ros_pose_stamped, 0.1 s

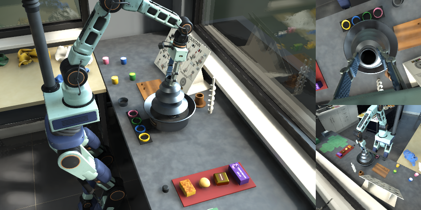R 480 -34 1026, -21 1 -98, 7 100 0, 52. Base. Camera -76 -1336 1971, 28 74 -62, 94 -35 0
pose: {position: {x: 0.4797, y: -0.0341, z: 1.0262}, orientation: {x: -0.037, y: -0.994, z: -0.002, w: 0.108}}
gripper: {position: 0.0518}
base: {forward: 0.0000, left: 0.0000, turn_left: 0.000}

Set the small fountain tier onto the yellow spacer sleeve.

pose: {position: {x: 0.4797, y: -0.0341, z: 1.0262}, orientation: {x: -0.037, y: -0.994, z: -0.002, w: 0.107}}
gripper: {position: 0.0670}
base: {forward: 0.0000, left: 0.0001, turn_left: 0.000}
